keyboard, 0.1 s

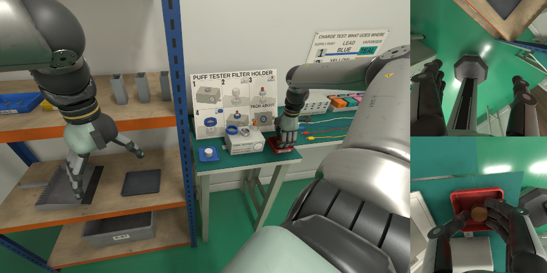R 341 536 620, 0 100 0, 16 0 -99, 33, tips 0 -25 145, 23 20 146, 0 26 147, -23 21 146. L -224 330 283, 0 100 0, 74 0 68, 126, tips 0 76 145, 23 -74 147, 0 -74 147, -23 -74 147. Base. Camera 566, 0 63 77, 100 0 0

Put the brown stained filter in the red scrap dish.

R> r4 z3 thumb 0 -2 0 index 0 2 0 middle 0 2 0 ring 0 2 0
